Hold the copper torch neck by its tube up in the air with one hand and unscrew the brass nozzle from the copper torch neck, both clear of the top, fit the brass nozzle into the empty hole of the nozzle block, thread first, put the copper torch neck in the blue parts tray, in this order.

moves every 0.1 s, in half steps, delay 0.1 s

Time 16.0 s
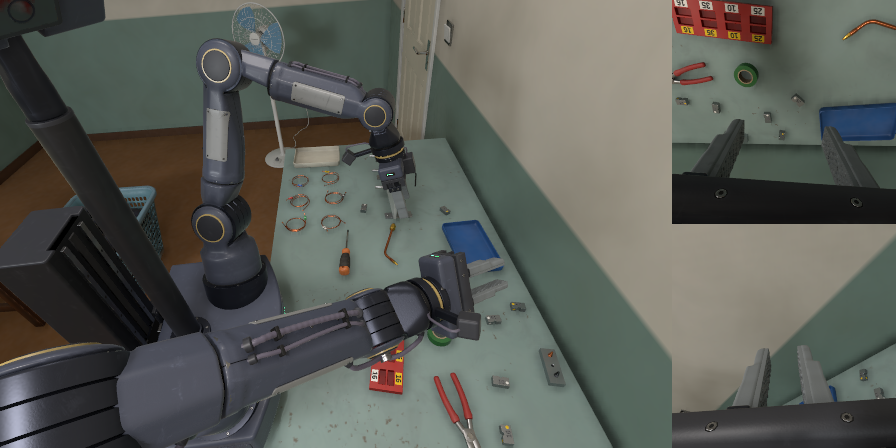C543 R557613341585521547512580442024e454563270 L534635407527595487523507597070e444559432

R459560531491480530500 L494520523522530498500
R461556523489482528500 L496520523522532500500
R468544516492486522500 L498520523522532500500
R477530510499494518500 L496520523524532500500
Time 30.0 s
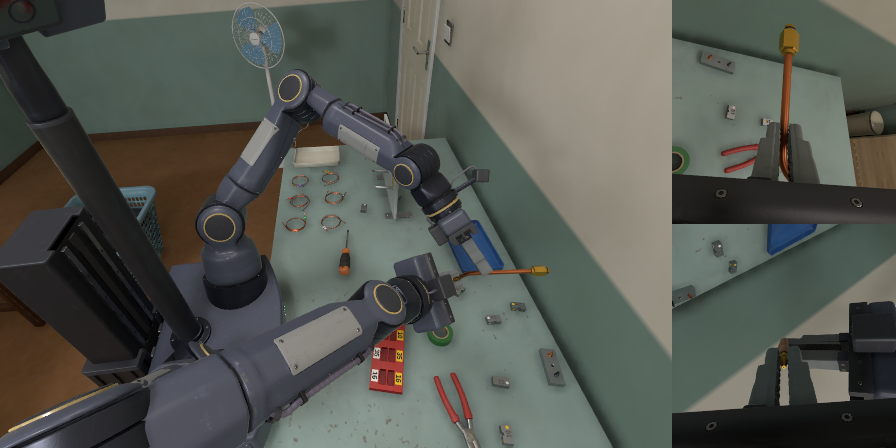C543 R548628348568545557462455581007e457567265 L564632355552566446486444418007e478580440

R498500500424450436500
R496500501426450437500
R496500501426452437500
R496500501425452438500
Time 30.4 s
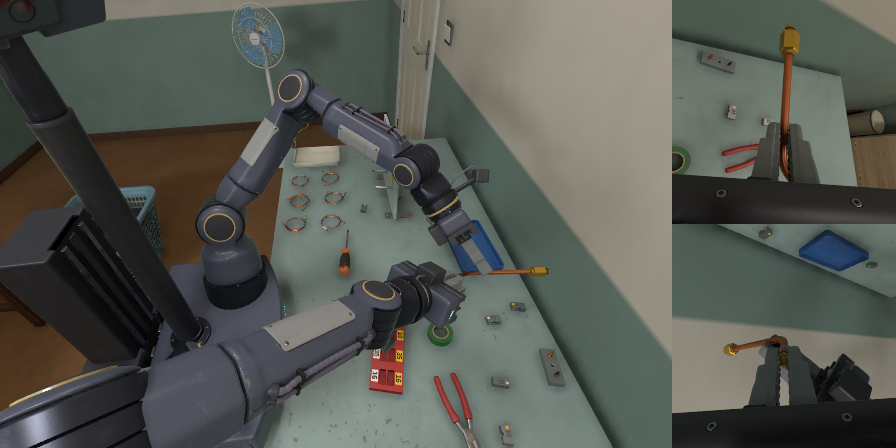C543 R548628348568545557429524566007e456565267 L564632355552566446486444418007e478580440

R496500501425450438500
R498500500427450439500
R498500500427450439500
R496500501425450438500
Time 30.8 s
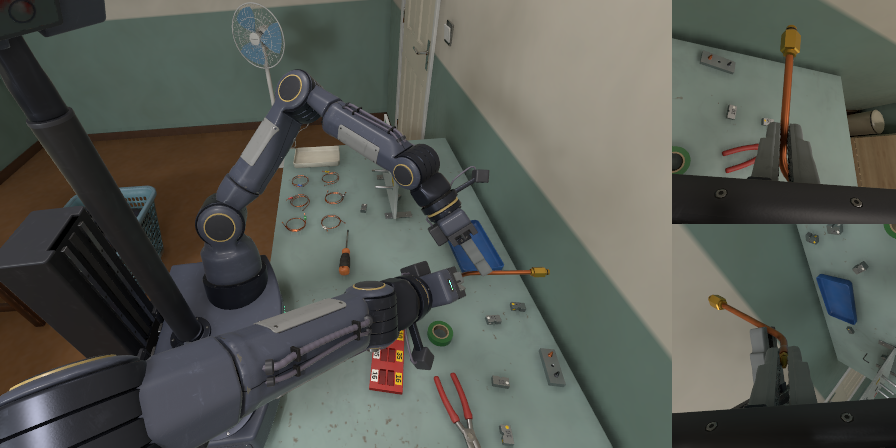C543 R548628348568545557439578512007e456565269 L564632355552566446486445418007e478580440

R496500501425450438500 L498496500
R496502501425450438500
R498502498425450438500
R496500499425450438500
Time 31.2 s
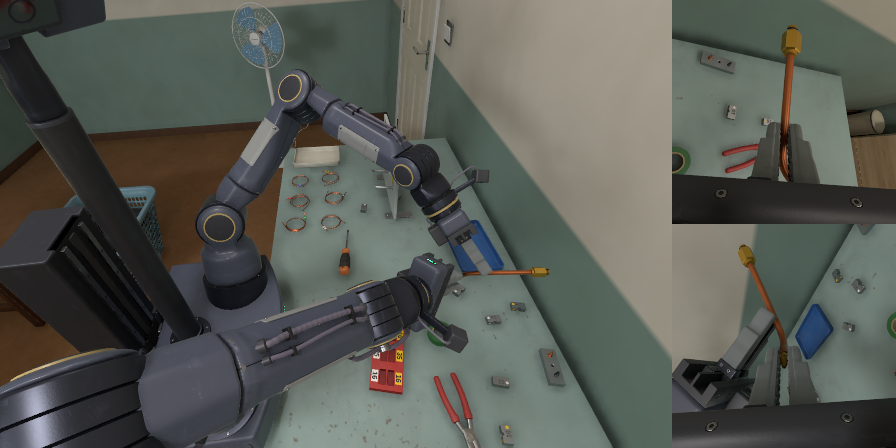C543 R548628348568545557486585450007e455564270 L564632355552566446485445418007e478580440

R496500499425450438500
R496500501425450440500
R498500500425452440500
R498500498425450438500e498492513
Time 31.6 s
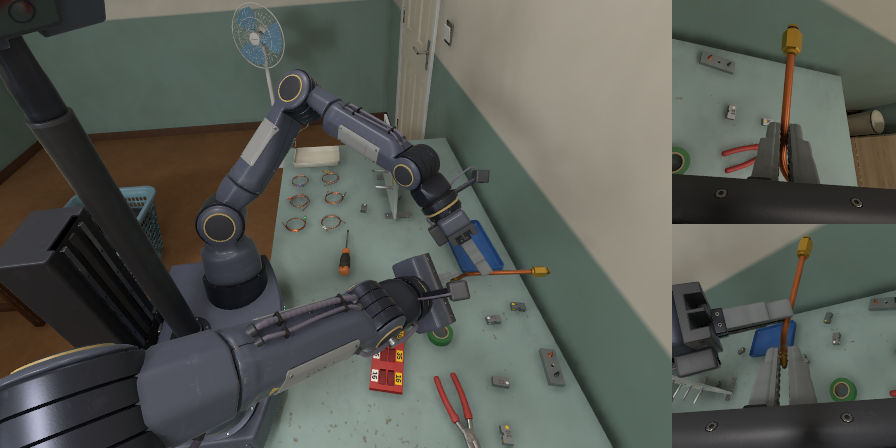C543 R548628348568545557541541419007e455563271 L564632354552566446485444418007e478580440

R498500498427450439500
R498500498422448436500e492488526
R498500500425452438500e490484536
R496498503453470461500
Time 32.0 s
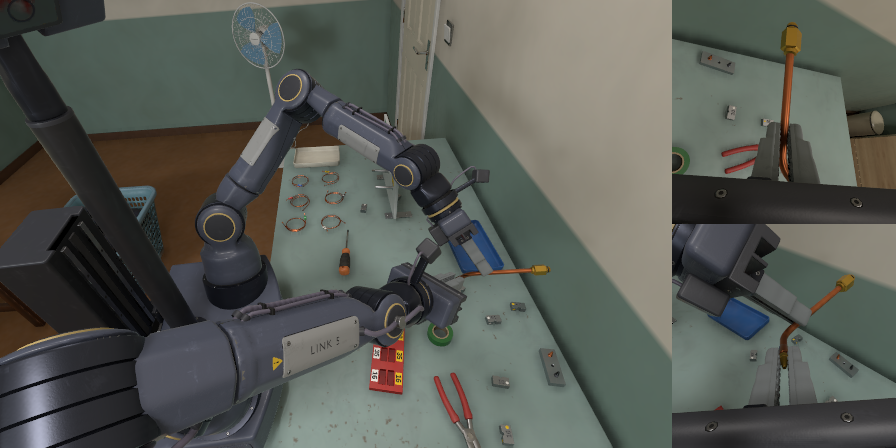C543 R548628348568545558572473436007e453561276 L564632354553566446486444418007e478580440

hold
hold
L498498500502500498500
L498498500
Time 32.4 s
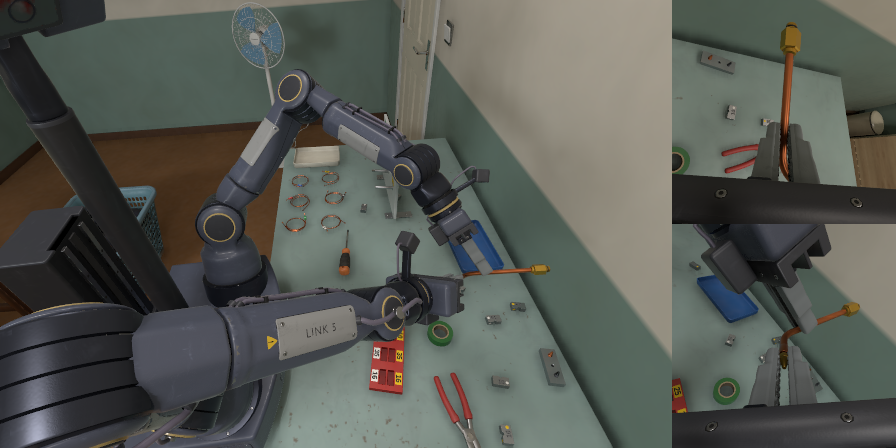C543 R548628348568545557573457447007e452560276 L564632355552566446486444418007e478579440

hold
R498498500500500500510
R498498500500500500509
hold
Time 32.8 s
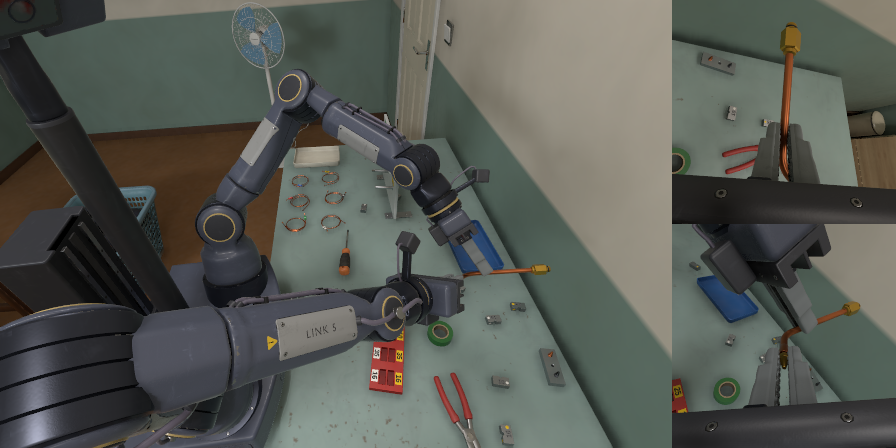C543 R548628348568546557573457447007e452560276 L564632354553566446486445418007e478579440

hold
R496500501505502503500
R496500501531520525500 L496498501496502503500
R498500500559538549500 L496498501492504503500
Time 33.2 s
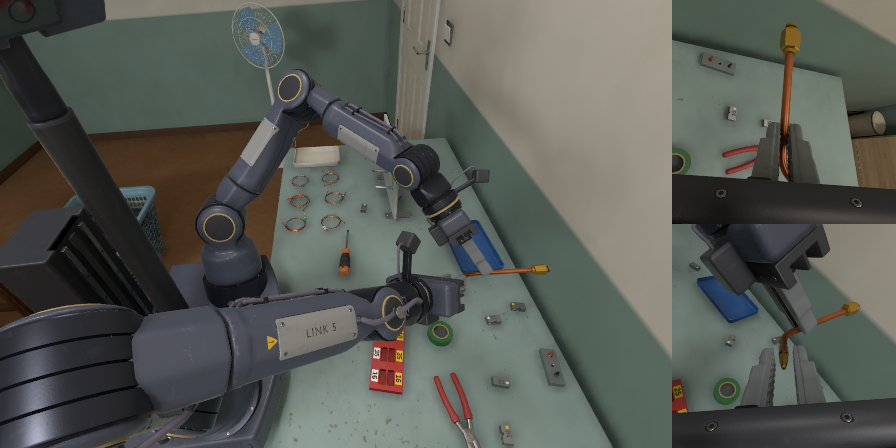C543 R547628348568545557573460445016e453560276 L564632354553566446485445418007e478580440

R498498502573548561500 L498498500492504503500
R498498500576550564500 L498500500494504503500
R496498501576552564500e505504493 L498500498494504503500
R498498498575550562500 L498498500496502503500
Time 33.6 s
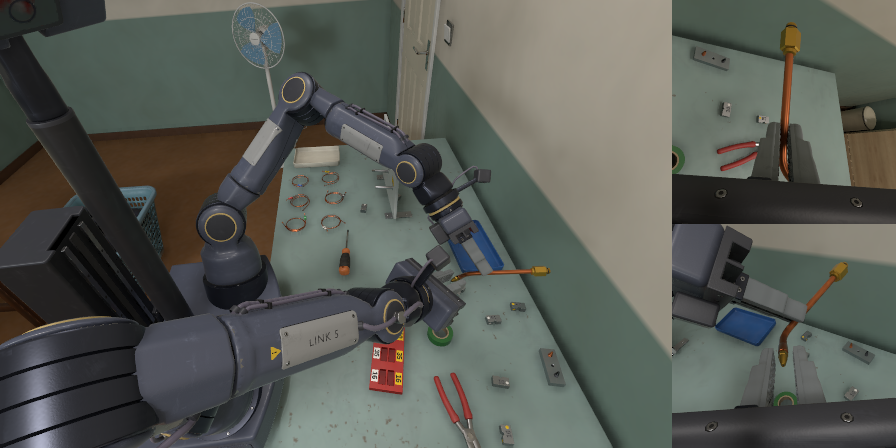C543 R548628348568546558552526419016e454562273 L564632354549565442485441421007e479583443

R496496503575550562500
R498498498575550562500
R498498500575550562500
R498500500575550562500
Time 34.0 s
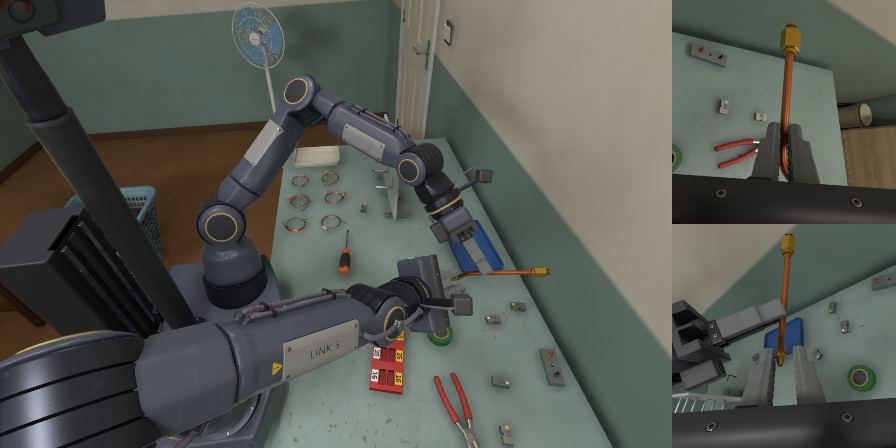C543 R548628348568545558498580439016e454563271 L564632354548565441485440422007e480583443

R498498500574550563500
R496498501576550564500
R496498501574550563500
R498500500575550562500
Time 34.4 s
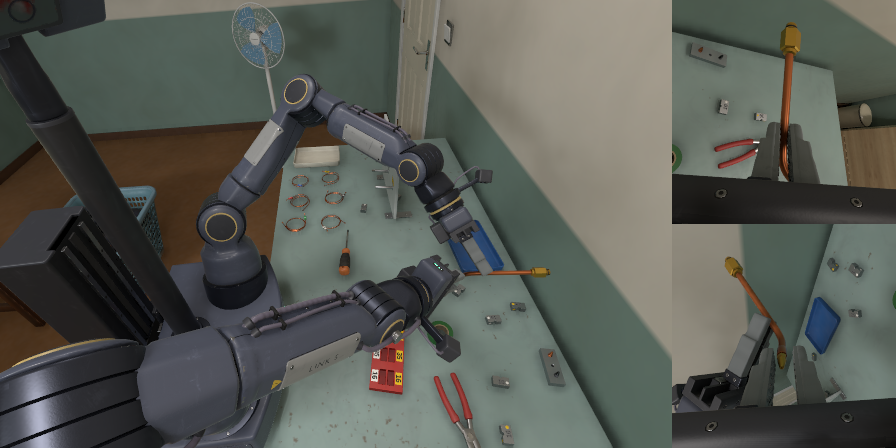C543 R548628348568545557447585497016e455563270 L564632354548565441485440422007e480583443

R498498502575550562500
R498498500575550562500
R496498501573548561500
R496498501574548563500
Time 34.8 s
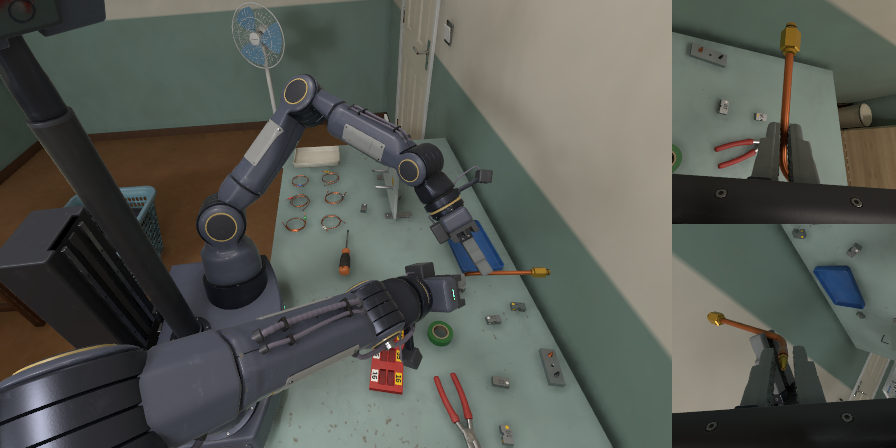C543 R548628348569545557427539557016e455564270 L564632354548565441485440422007e480583443

R498498500574550563500
R498498500575550562500
R496498501573548561500
R498500498574550563500
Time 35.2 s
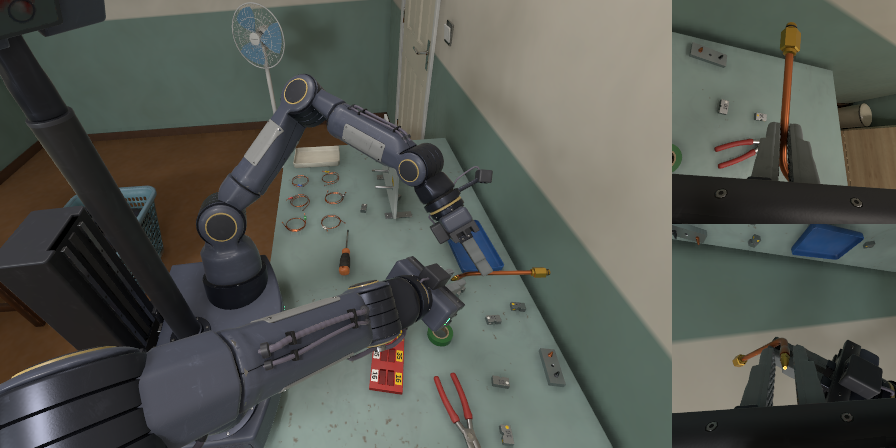C543 R548628348568545557451470582016e455564269 L564632354548565441485440422007e480583443

R498498500576550564500
R498498500575550562500
R498498500575550562500
R496498501573548561500
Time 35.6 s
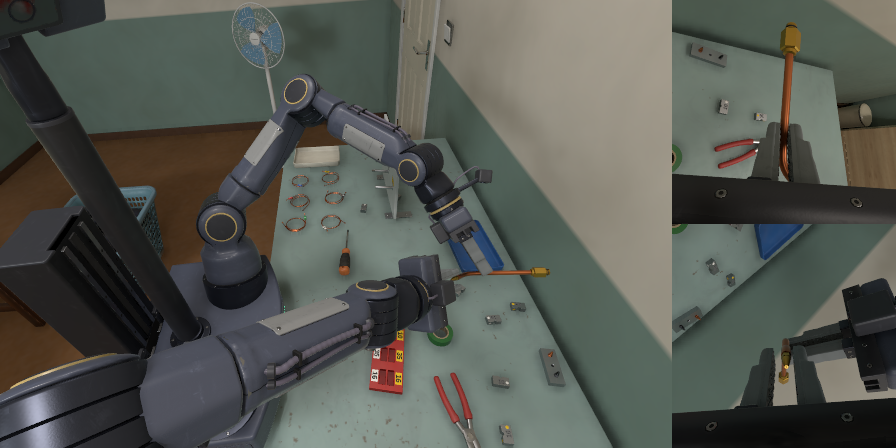C543 R548628348568546557505419558016e456565268 L564632354548565441485440422007e480583443

R498498500575550562500
R498498500575550562500
R498498500575550562500
R498498500574548563500
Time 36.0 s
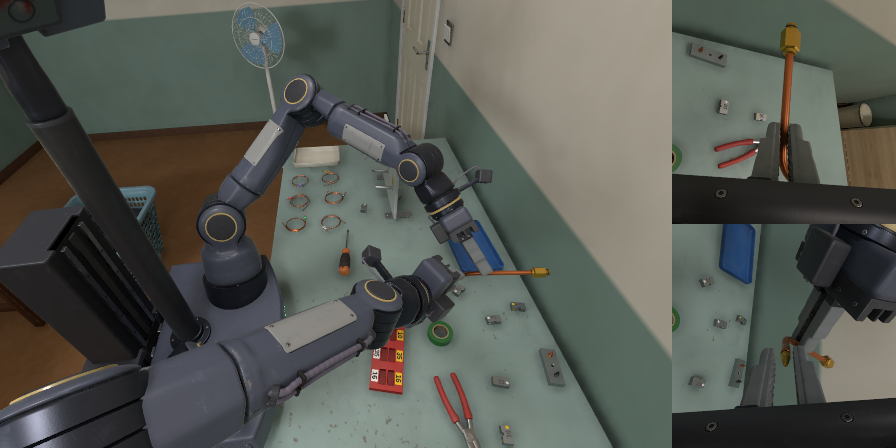C543 R548628348568546557556417499016e457566266 L564632354548565441485440422007e480583443

R498498500575548562500e514520475
R496496503573550561500e522534460
R498500498575550562500
R498498500576550564500
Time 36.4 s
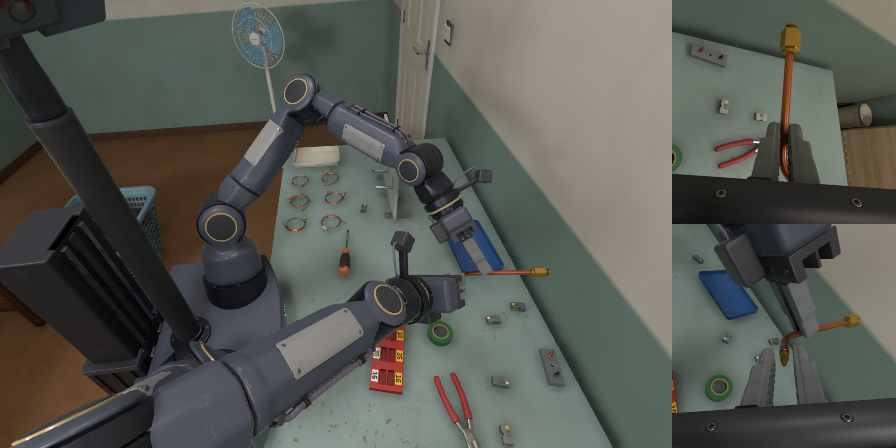C543 R547628348568546557573465441016e460572259 L564632354548565441485440422007e480583443

R498498500575550562500
R498498500573550561500
R498498500573548561500
R498498500576550564500
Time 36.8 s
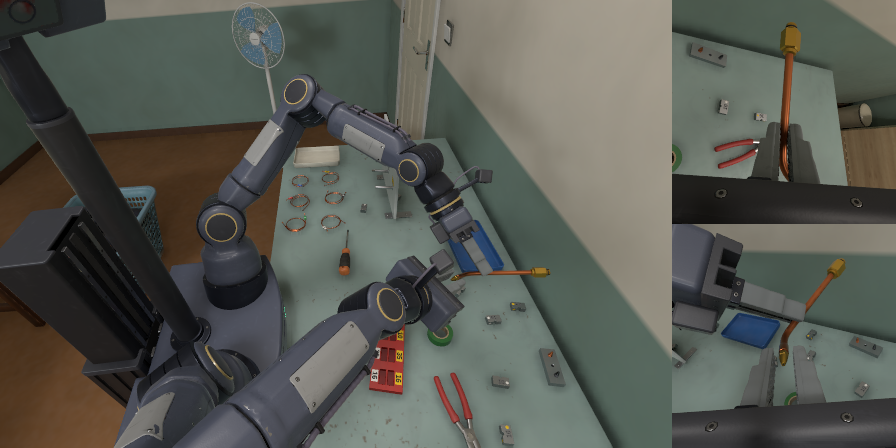C543 R548628348568545557546534418016e465580252 L564632354548565441485440422007e480583443

R498498500576550564500e528544471
R498498500578550564500
R498498500575550562500
R496498501571548559500
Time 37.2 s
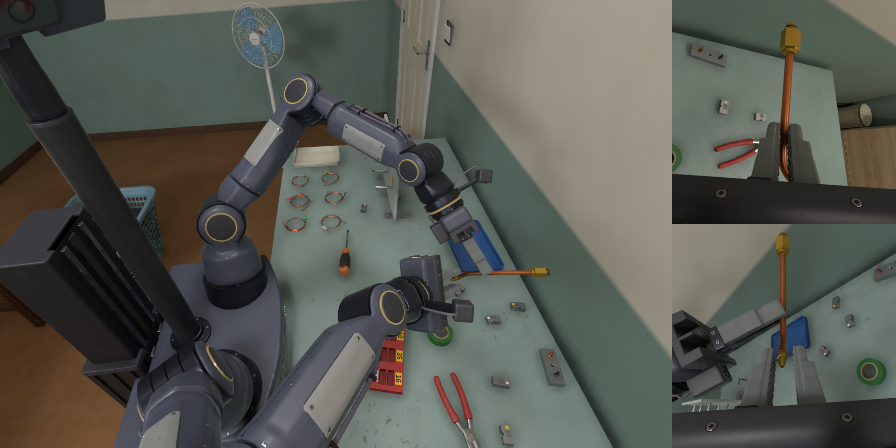C543 R548628348568545558492583445016e470589247 L564632354548565441485440422007e480583443

R496498503545530537500
R498498502519512515500
R498498500
L498498500
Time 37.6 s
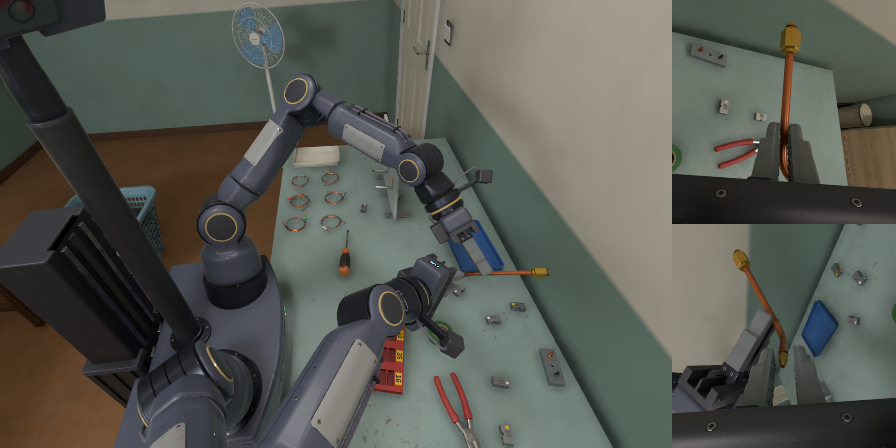C543 R548628348568545557464589472016e472592246 L564632354548565441485440422007e480583443

hold
R498498502500500500484
L498500498
R496498501495496497500
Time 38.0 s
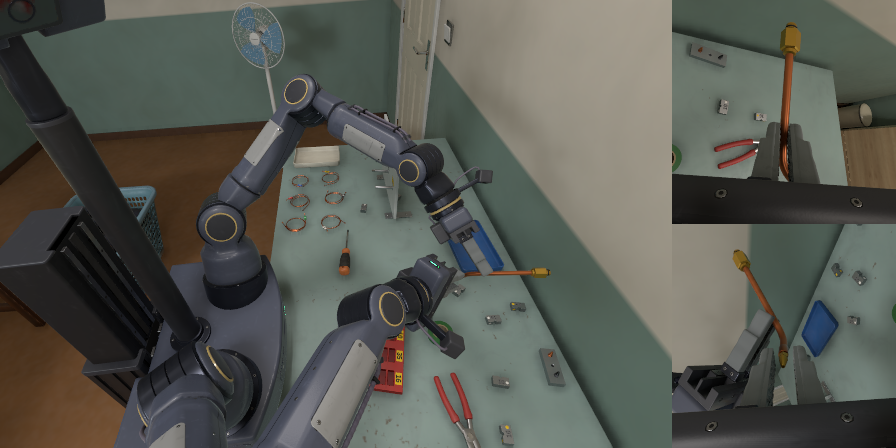C543 R548628348568545557464589472016e472592246 L564632354548565441485440422007e480583443

R496500501469480475500
R496498501441462451500 L498498500
R496498503427452439500e483466519
R498498502424450436500
